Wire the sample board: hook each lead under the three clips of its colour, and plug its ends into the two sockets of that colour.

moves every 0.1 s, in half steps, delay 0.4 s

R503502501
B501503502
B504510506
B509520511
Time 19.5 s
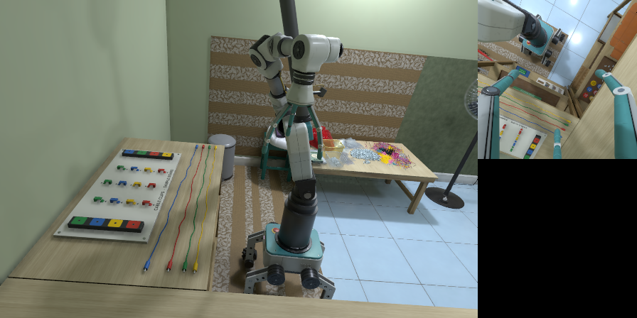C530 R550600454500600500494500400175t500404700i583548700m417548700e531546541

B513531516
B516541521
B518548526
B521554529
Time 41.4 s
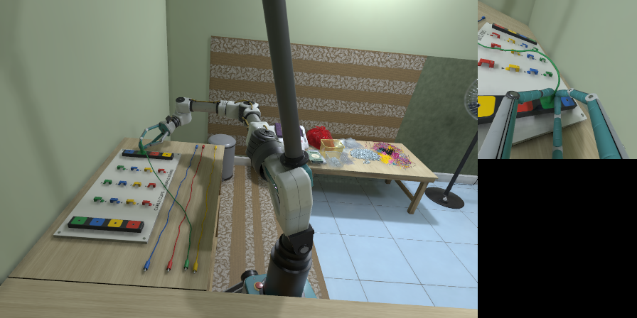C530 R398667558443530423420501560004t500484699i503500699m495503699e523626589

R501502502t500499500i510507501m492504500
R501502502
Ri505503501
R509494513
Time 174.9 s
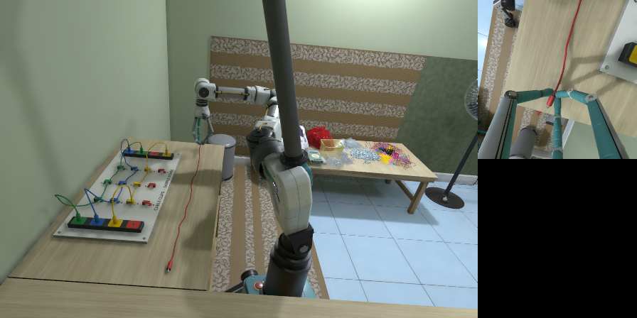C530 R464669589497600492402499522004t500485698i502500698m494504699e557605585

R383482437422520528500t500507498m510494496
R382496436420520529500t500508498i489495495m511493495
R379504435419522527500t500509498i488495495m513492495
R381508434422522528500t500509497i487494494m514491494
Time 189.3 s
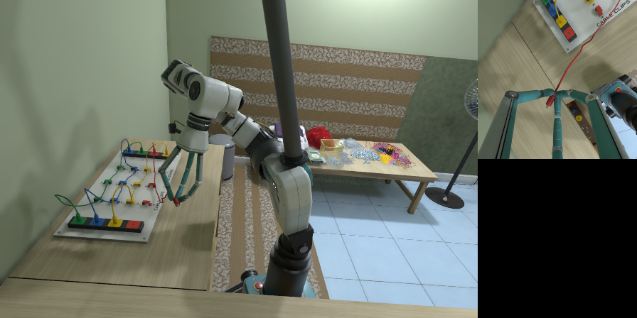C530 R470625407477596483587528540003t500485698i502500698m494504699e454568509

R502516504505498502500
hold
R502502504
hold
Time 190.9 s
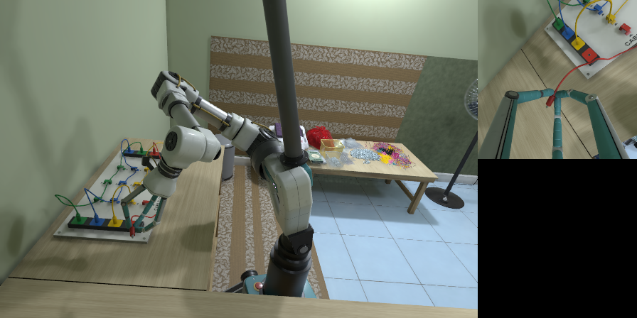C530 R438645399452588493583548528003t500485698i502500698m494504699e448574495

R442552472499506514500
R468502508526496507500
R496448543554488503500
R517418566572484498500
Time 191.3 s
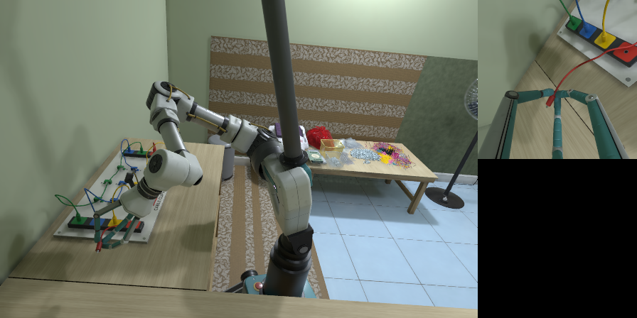C530 R420654391440579488578562513003t500485698i502500698m494504699e445582492

R522420576580482498500
R522434576584482496500e558414431
R518452577588482499500e569412421
R517468575587484502500e580412408
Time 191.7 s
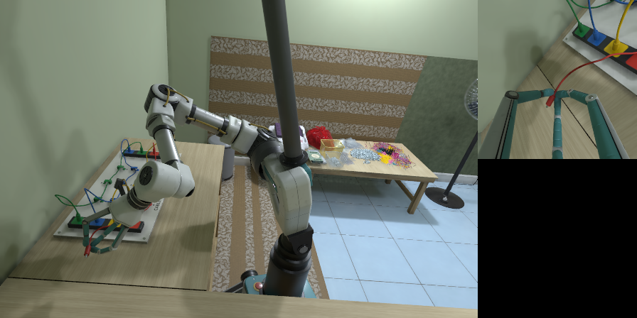C530 R415654393436577499574562524003t500485698i502500698m494504699e444583486

R518488581587488502500e571438403
R525510593587496502500e568458394
R531538606582506502500e557484386
R538564611573518505500e540512384
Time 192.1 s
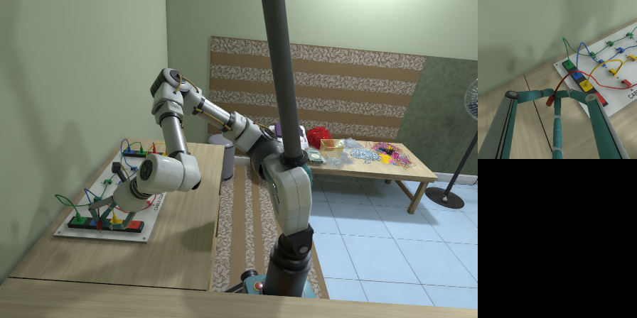C530 R418643406436572527571542557003t500485698i502500698m494504699e453569479

R537576600557522506500
R529582575540518506500
R518578547522512504500
R510570524
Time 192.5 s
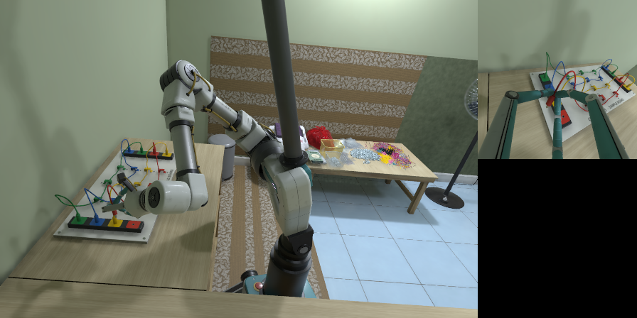C530 R421644423434551555569512571003t500485698i502500698m494504699e464559466

R506554511
hold
R502516504
hold
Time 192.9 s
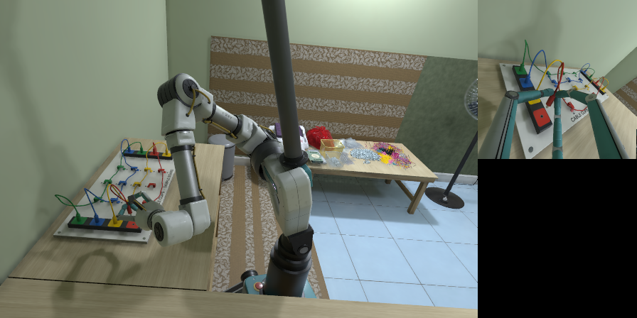C530 R426656435439535571575499566003t500485698i502500698m494504699e465565453

hold
hold
R504510498
R504520495
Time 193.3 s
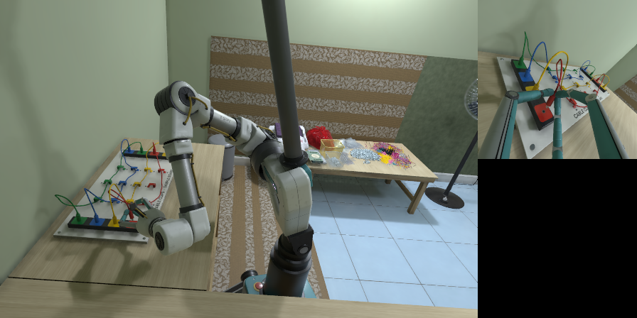C530 R426661436439534572576498565003t500485698i502500698m494504699e463569450

R502524499
R500522504
R501518506e502516478
R504512503
R507508496
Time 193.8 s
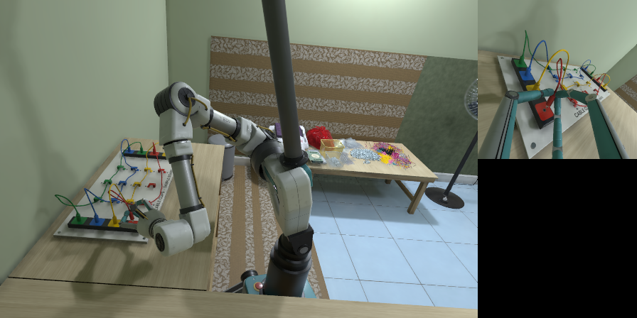C530 R427662436439534572576498565003t500485698i502500698m494504699e463570450

R512508493
R514510493
R516510492
R515514494
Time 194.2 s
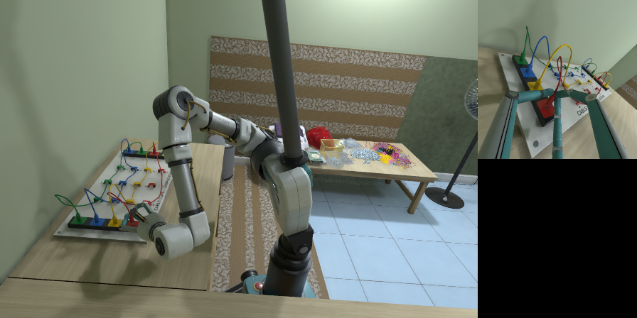C530 R426665436439534572576499565003t500485698i502500698m495504699e463572448

R512516498
hold
hold
hold
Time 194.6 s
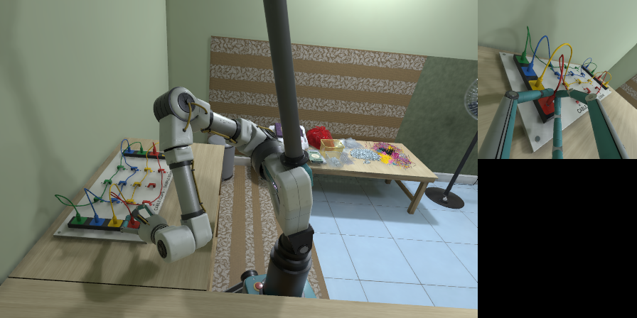C530 R428665434439534572576499565003t500485698i503500698m495503699e463573447

hold
R503516505
R504520507
R504524507
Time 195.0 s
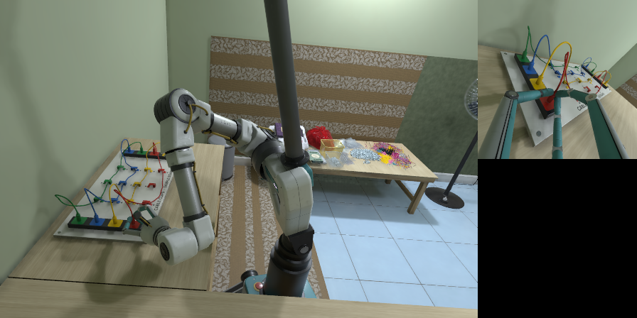C530 R429666433439533572576499565003t500485698i503500698m495503699e464573446

R504526507t500509498i487495495m512493495
Rt500506499i491497497m508495497
R506518506500500496500t500505499i492497497m507496497
Rt500506499
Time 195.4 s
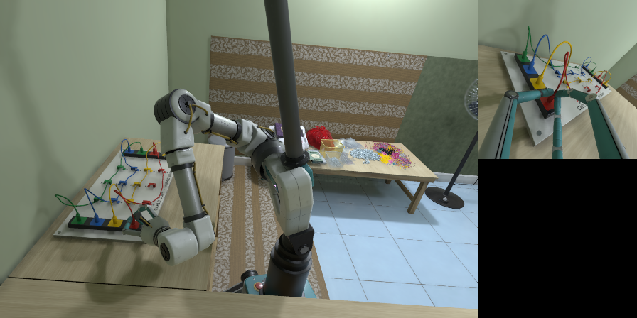C530 R429666433439533572576500565003t500485698i503500698m495503699e463573445

hold
Ri489497496m507496497
Ri486497496
R499504507
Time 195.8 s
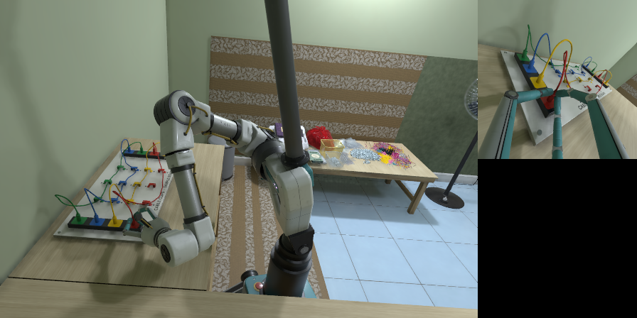C530 R429667433439533572576500565004t500484698i504500699m495503699e463574445

R499500507i486498496
R499498507t500504499i493499498m503498499
Rt500499500i501500500m500499500
Rm499500500
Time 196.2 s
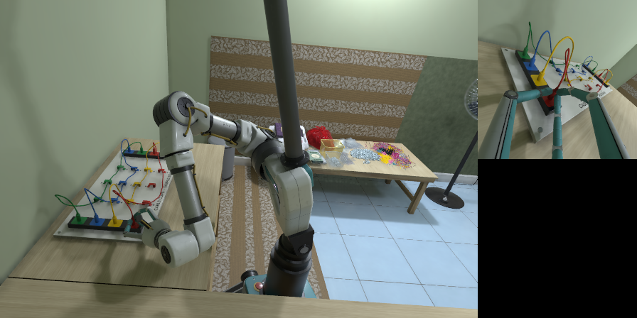C530 R430668433439534572576499565006t500482699i507500700m498502698e463575445

Rt500498500i502501500m499501500
Rt500498500i502501500m498501500
Rt500498500i503501500m498502500
Rt500497500i503501500m497502500
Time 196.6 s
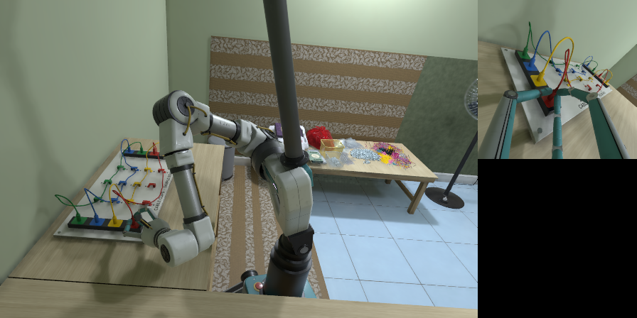C530 R430668434439534572576498565008t500481699i508500700m497502698e463574445

R501502502i502501500
Rt500499500i503503500m495503500
Rt500502500i505506500m493504501
R510494493t500503500m493504501
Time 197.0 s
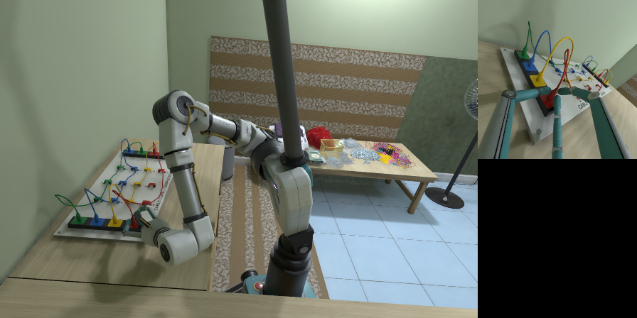C530 R430668434439534572576498565013t500478699i510502700m495503698e463574446

R524482476t500504500i502504500
R536454461t500504500e532488467
R543420452m499500500e544468472
R538388460t500504500i497499499m502499500e545448494
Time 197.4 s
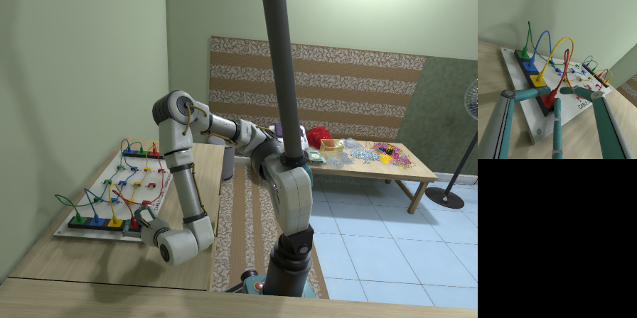C530 R430668434439534572576498565022t500477699i515506700m488507699e463574445

R529364473497502499500t500502499i495497498m503498499e541436517
R508370502484510495500t500506498i490494497m509495497e540418549
R485396540466520487500t500501500i499500500m500499500e525412591
R466430572448528482500t500504499i497499499m503498499e499426634
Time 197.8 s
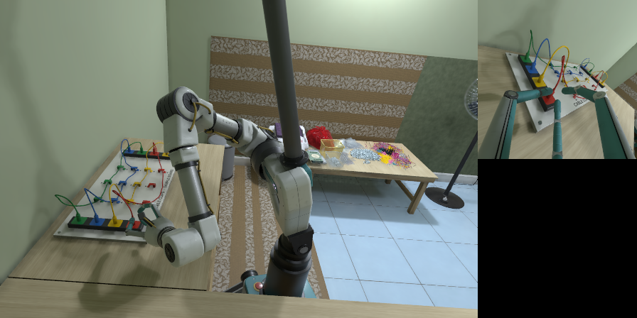C530 R435660427439534572576498565023t500482699i515509700m485509699e467571443

R454462592439534478500t500498501i504503502m496502502e473452666
R447482601433536477500t500501500i499499500m502499500e451486689
R446492603433538477500t500504499i494496498m506497498e449510699
R445496606431538477500t500499501i502501501m498501501e460526702
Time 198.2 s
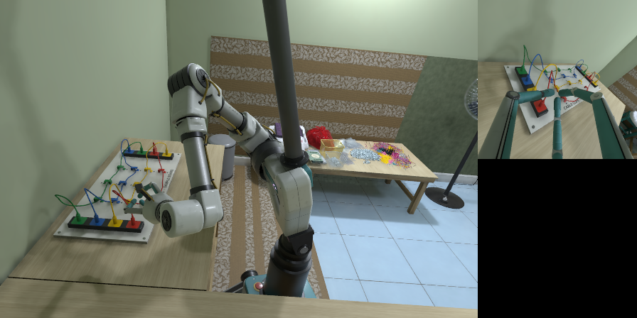C530 R436641428445545571580502560011t500486698i509505698m490505698e472557453

R447498610431538477500e475540701
R446502612431536477500e490552698
R445508615433536477500e499572695
R444526620436536477500e503594684
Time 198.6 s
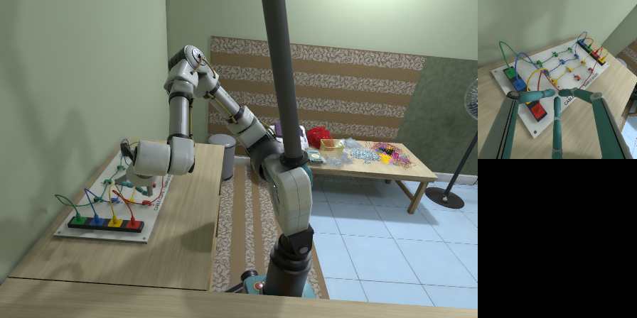C530 R429639443466575558591510541005t500489698i506504697m493504697e466551485

R441550624441532479500
R446564617450528483500
R455566599462522488500
R469552571476514493500
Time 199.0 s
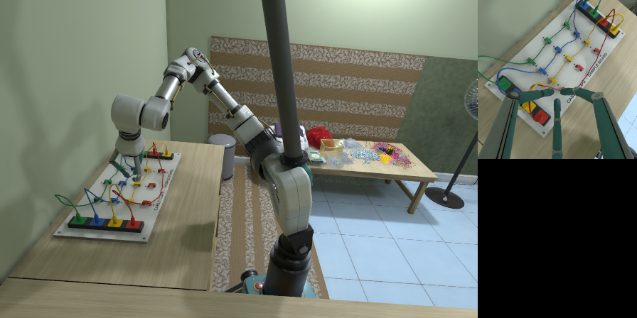C530 R421641459487595529598508517016t500485700i512507700m488507700e464559521

R483532541487508498500
hold
hold
R501502502500500500500
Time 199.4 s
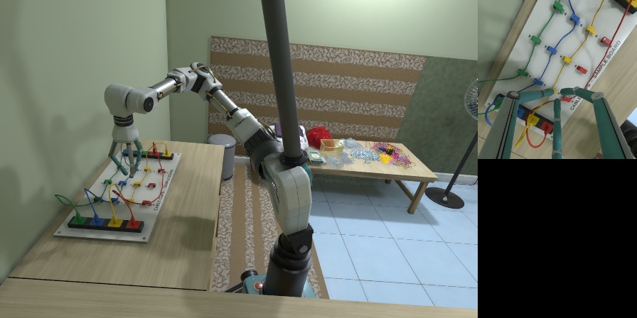C530 R413651474499600504600501501016t500485700i512507700m488507700e467577548

hold
hold
R522512520507496501500t500499500i501501500m499501500e504492500
R546526539512494501500e508512516
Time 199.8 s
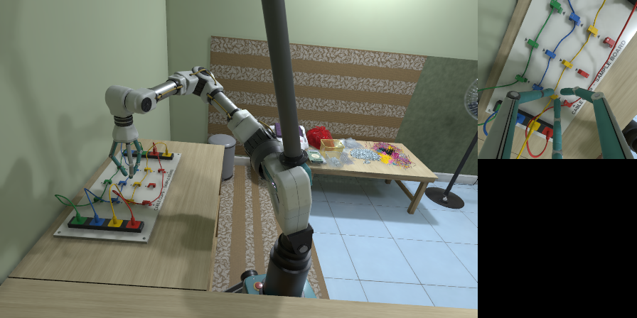C530 R412653477500600500600500498016t500485700i512507700m488507700e468582553

R572540564521490500500e516530535
R589550578526488502500e522536541
R596556587530486502500e527534542
R598558586530486502500e529534541
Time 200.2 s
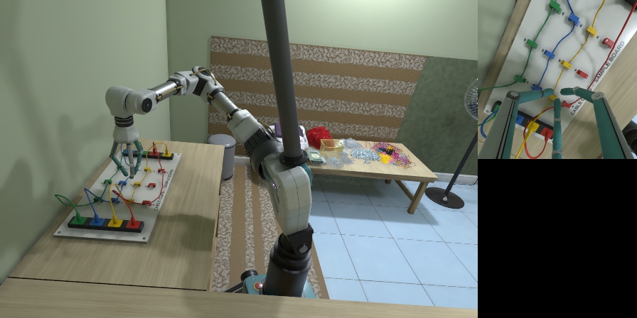C530 R413654479500600502600500499017t500485700i513507700m487507700e468582553

R582560574525488500500e522532533
R561560560518492500500e517524523
R536556542e507520512
R517550527t500503500i497498500m503498500
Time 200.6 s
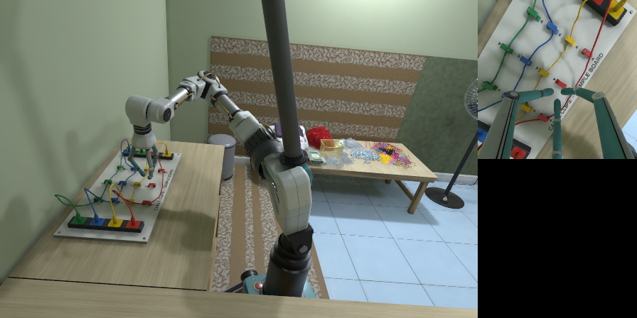C530 R427661491498599516600501506018t500484700i513508700m487508700e473588561

R506534515t500505500i495497500m505497500
R502520508t500505500
Rt500505500i495497500m505497500
Rt500505500i495497500m505497500
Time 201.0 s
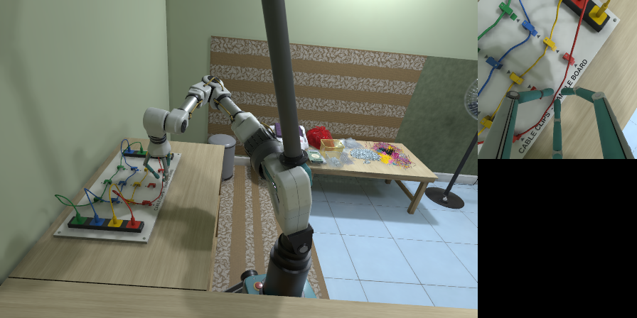C530 R436671501497597525599500511018t500484700i513508700m487508700e478594568

Rt500505500i495497500m505497500
Rt500506500i495497500m505497500
Rt500507499i494496499m506497499
Rt500508499i493496499m507496499
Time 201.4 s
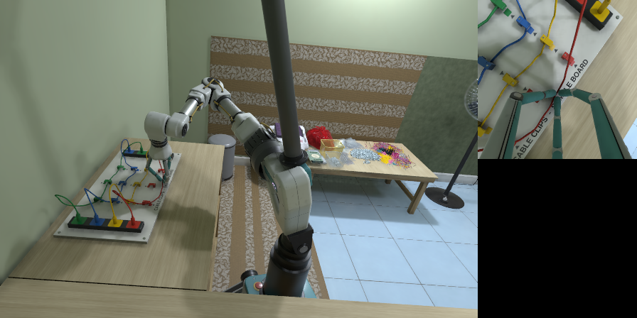C530 R436674502497597526599500511004t500491700i507504700m493504700e478596569

Rt500505498i495496498m505496498
Rt500509496i489493495m510493495
Rt500513495i485490493m515491493
Ri485491493
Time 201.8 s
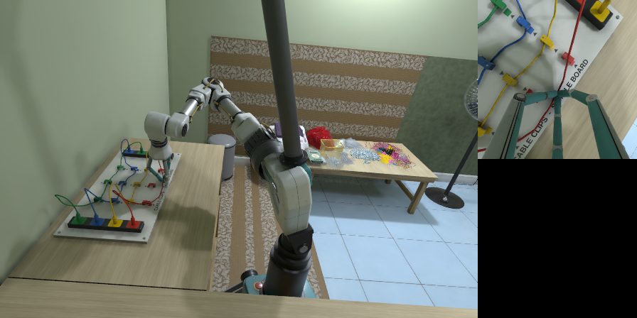C530 R436674502497597526599500511000t500494701i504504701m495504701e478596569

Rt500512496
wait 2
R491484505498502501500
R480468509494508501500
R458468515485516501500
R441480520476526501500
R427492525471532502500
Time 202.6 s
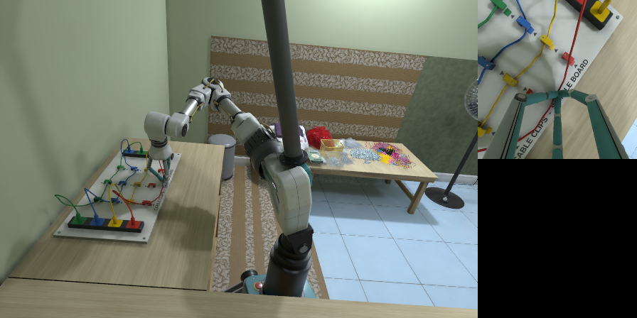C530 R436674502497597526599500511000t500496700i504503701m496503701e478596569

R424500527469534501500
R432508525471532502500t500504498i495497497m505497497
R446520522476526501500e506510506
R473534514485518501500t500504499i496497498m505497498
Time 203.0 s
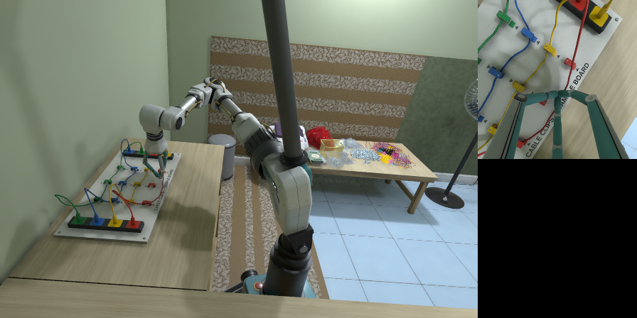C530 R431669503499598519600501503000t500496700i504503701m496503701e480597570

R501540506492508502500t500507498i492495497m508495497
R529534503496496502500
R547520502498486501500t500505498i493495497m507495497e516528517
R560508502500478500500i494495497m506496497
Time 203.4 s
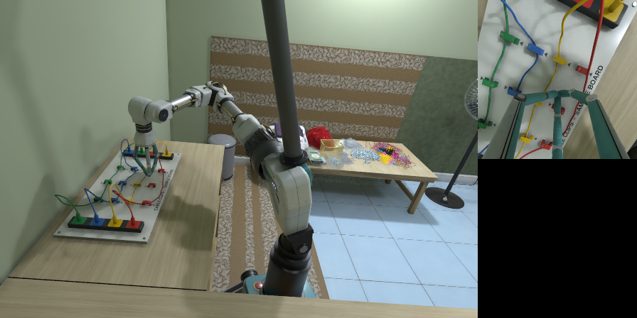C530 R420670506501600503599500485000t500495700i505504701m495504700e482601573

R567504503500474500500
R567502503500474500500t500506498i493495497m507495497
R564502502500476500500
R546502501500482500500t500502499i496497498m504497498
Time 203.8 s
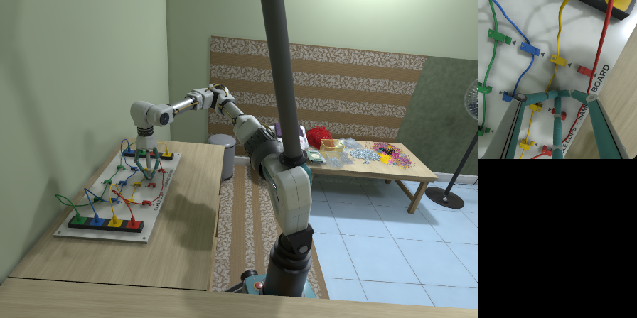C530 R422675506500600500599500485000t500495700i505504701m495504701e485605575

Rt500495499i503501498m497501499
Rt500491499i507503499m493504499
Ri507504499
Rm495503500
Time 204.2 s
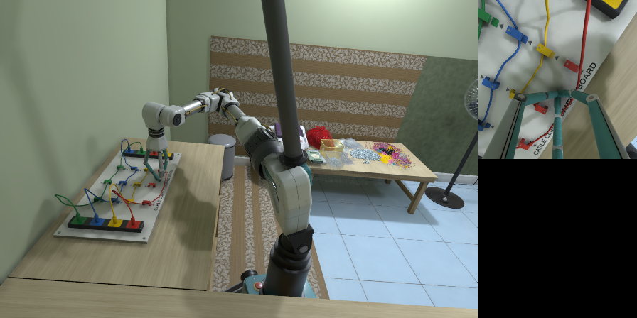C530 R432675506500600500600500499000t500495700i505503701m495503700e491610579

hold
hold
R499498503t500497500i503502500m497501500
R495482503t500495500i505503500m496502500
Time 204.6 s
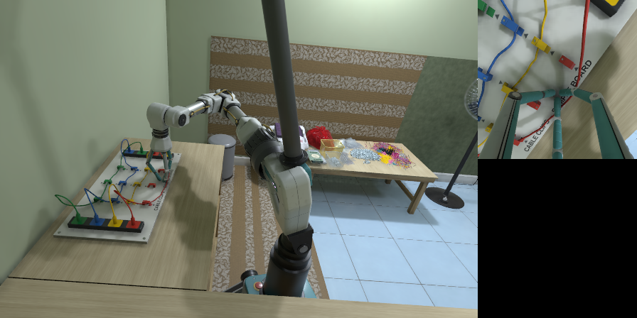C530 R435676506500600500600500503012t500487699i510506699m489506699e492611580

R488458504
R486432503
R486412503t500503500i498499500m503499500
R490398503500502500500t500504500i496498500m504498500e478450480
R495396503500508500500e483446482
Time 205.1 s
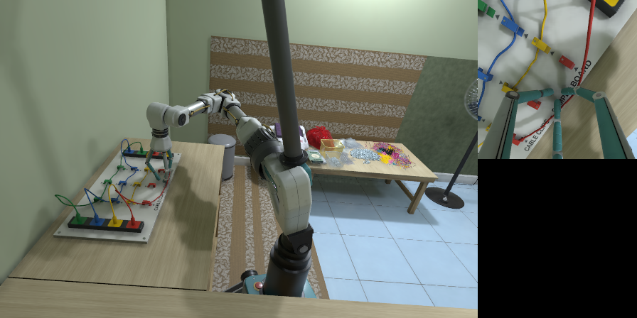C530 R435675506500600500600500503021t500483699i515509699m485508699e492611580

R504420503500520500500t500502499i498498499m503498499
R510452502500534500500t500506498i493495497m508495497
R514480501500544500500t500501500i499499500m502499500
R517494502500548500500t500503499i495498499m505497498
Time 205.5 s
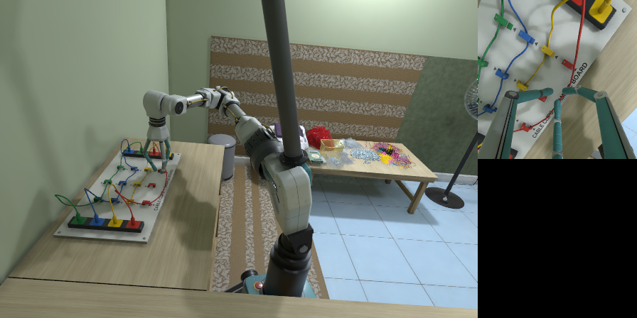C530 R432662506500600500600500503020t500484699i515509699m486508699e490606578

R519498501500548500500t500497502i503502502m495503502
R519500501499550498500
R519502501499550498500t500497501
R519502501499550498500
